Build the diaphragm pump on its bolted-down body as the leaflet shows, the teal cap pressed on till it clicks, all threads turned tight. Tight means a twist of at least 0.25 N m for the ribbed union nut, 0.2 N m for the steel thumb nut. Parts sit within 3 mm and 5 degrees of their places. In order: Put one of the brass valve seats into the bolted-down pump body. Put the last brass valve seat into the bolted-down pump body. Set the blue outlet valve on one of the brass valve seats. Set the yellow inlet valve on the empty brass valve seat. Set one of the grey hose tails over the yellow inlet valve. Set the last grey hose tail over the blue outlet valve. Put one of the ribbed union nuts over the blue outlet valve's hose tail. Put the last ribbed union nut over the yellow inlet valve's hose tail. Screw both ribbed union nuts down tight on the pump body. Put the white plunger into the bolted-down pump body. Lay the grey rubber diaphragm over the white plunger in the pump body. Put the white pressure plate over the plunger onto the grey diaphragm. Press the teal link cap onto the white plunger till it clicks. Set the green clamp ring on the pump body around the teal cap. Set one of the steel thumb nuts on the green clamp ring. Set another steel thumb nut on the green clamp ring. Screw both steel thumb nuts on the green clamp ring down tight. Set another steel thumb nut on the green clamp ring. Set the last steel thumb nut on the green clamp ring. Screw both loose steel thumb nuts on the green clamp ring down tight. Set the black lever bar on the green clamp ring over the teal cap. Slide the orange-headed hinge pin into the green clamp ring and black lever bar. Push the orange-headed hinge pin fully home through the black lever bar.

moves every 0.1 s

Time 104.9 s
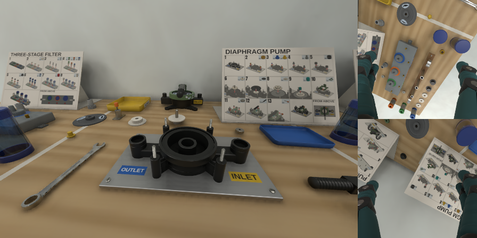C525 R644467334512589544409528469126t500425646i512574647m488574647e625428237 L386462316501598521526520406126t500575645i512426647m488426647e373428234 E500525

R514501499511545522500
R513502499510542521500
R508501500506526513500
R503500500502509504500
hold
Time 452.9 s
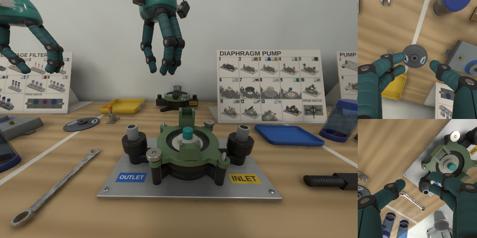C525 R489500324500600500570500429039t500471645i512528647m488528647e552446286 L407500332500600500403500474040t500529646i512472647m488472647e385442261 E500525

B500501500
B501504500
B501507500
B502510500
B502513500
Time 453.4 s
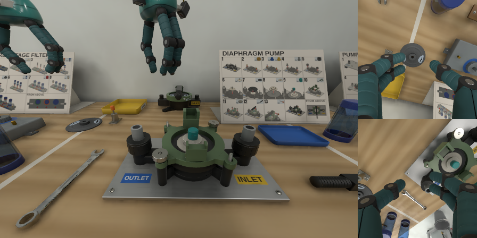C525 R489500324500600500570500429039t500471645i512528647m488528647e553446286 L407500332500600500403500474040t500529646i512472647m488472647e386442261 E500525

B503515500
B503517500
B504520499
B504523499
B504525500
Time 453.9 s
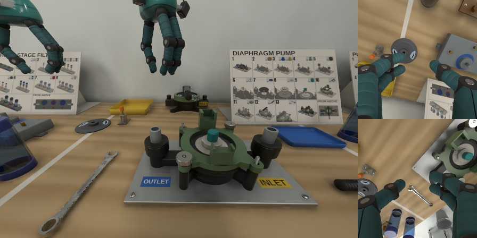C525 R489500324500600500570500429039t500471645i512528647m488528647e554446286 L407500332500600500403500474040t500529646i512472647m488472647e387442261 E500525

B505527500
B505529500
B505530499
B506532499
B506534500
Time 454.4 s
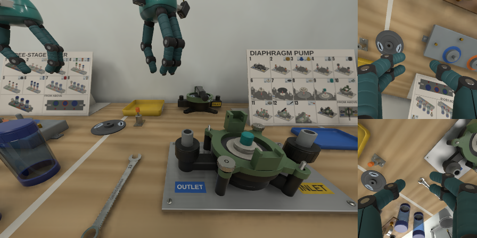C525 R489500324500600500570500429039t500471645i512528647m488528647e554446286 L407500332500600500403500474040t500529646i512472647m488472647e387442261 E500525

B506536500
B507536499
B507537499
B507538500
B507539500
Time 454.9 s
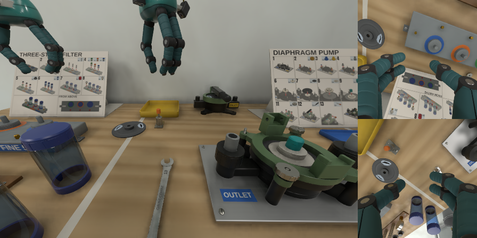C525 R489500324500600500570500429039t500471645i512528647m488528647e554446286 L407500332500600500403500474040t500529646i512472647m488472647e387442261 E500525

B507539499
B507539499
B507538499
B507539500
B506538500
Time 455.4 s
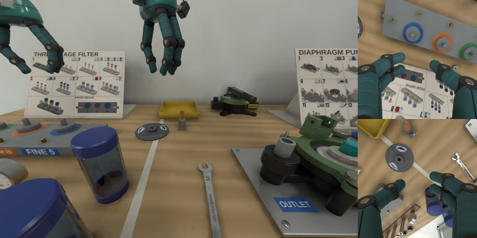C525 R489500324500600500570500429039t500471645i512528647m488528647e554446286 L407500332500600500403500474040t500529646i512472647m488472647e387442261 E500525

B506537500
B507537499
B507536499
B506535499
B506533500
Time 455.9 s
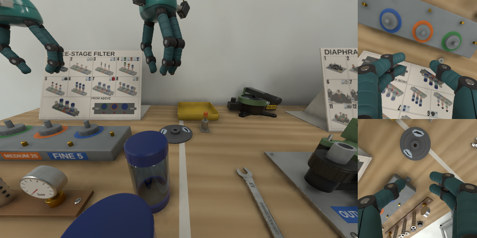C525 R489500324500600500570500429039t500471645i512528647m488528647e554446286 L407500332500600500403500474040t500529646i512472647m488472647e387442261 E500525

B505531500
B505530500
B505528499
B505526499
B504523500
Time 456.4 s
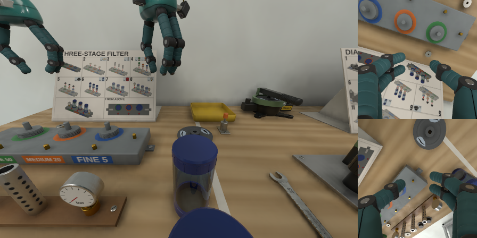C525 R489500324500600500570500429039t500471645i512528647m488528647e554446286 L407500332500600500403500474040t500529646i512472647m488472647e387442261 E500525

B504521500
B503519500
B503516500
B502513500
B502511499
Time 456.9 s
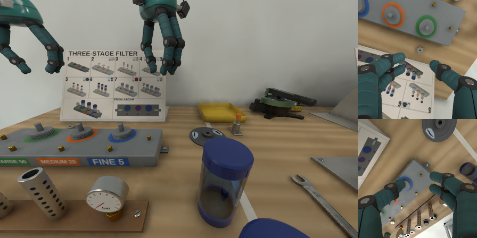C525 R489500324500600500570500429039t500471645i512528647m488528647e553446286 L407500332500600500403500474040t500529646i512472647m488472647e386442261 E500525

B502508499
B501505500
hold
hold
hold
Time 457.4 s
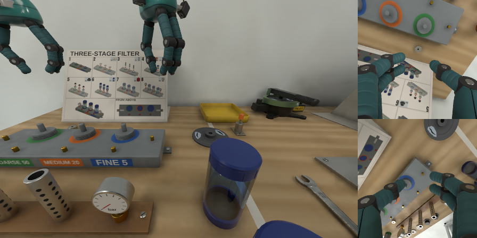C525 R489500324500600500570500429039t500471645i512528647m488528647e552446286 L407500332500600500403500474040t500529646i512472647m488472647e385442261 E500525

hold
hold
hold
hold
L497516506
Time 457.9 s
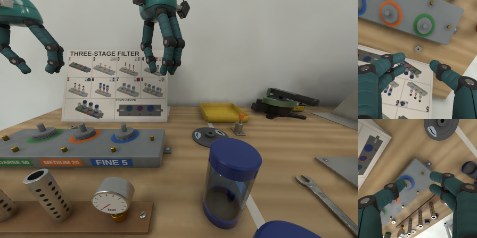C525 R489500324500600500570500429039t500471645i512528647m488528647e552446286 L407500333500600500403500474040t500529646i512472647m488472647e385442261 E500525

L493533513
L492547516500499500500
L492553516
L494554511
L497550506
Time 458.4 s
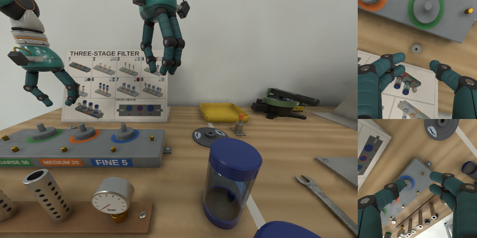C525 R489500324500600500570500429039t500471645i512528647m488528647e552446286 L403527340500600499404500473040t500529646i512472647m488472647e388454268 E500525

L499540502
L500528500
L500514500
hold
L500500500
hold
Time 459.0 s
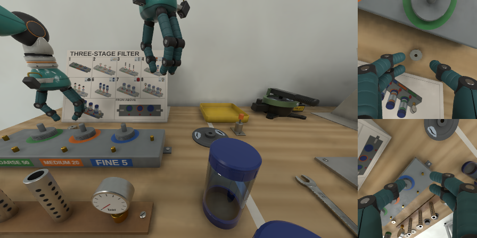C525 R489500324500600500570500429039t500471645i512528647m488528647e552446286 L403537340500600500404500473040t500529646i512472647m488472647e389461269 E500525

L500502500t500499500i500501500m500501500
L500511500t500496499i500503499m500503499
L501520500t500499500i500501500m500501500
L501522500t500496499i500503499m500503499
L500517500t500500501i500500501m500500501
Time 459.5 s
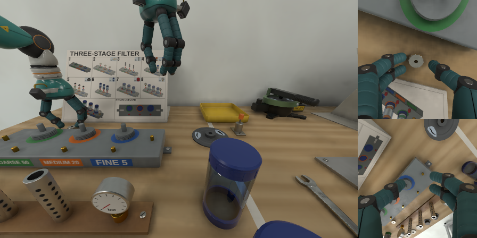C525 R489500324500600500570500429039t500471645i512528647m488528647e552446286 L403545340500600500404500473035t500526645i512475646m488474646e390464270 E500525

L500511500
Lt500501500i500499500
L500501500
L500502500
hold
Lt500496500i500504500m500505499
Lm500506499
